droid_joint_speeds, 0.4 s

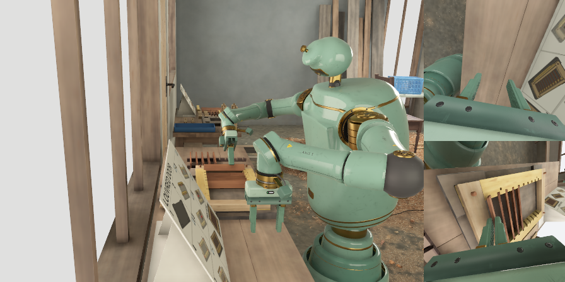R joints 61 70 -57 120 126 -75 59, 427 -205 65, -1 64 -77, -1 77 64, 5. L joints 93 81 -82 127 122 -108 -10, 399 362 84, 0 0 -100, 100 1 0, 56. Torso joints 229. Base. Camera 598 1220 553, -6 -96 -27, -100 6 2

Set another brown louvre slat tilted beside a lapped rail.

[-0.01, -0.03, -0.02, 0.00, -0.06, 0.03, 0.02, 1.00, 0.00, 0.00, 0.00, 0.00, 0.00, 0.00, 0.00, 0.49, 0.000, 0.000, 0.000, 0.000]
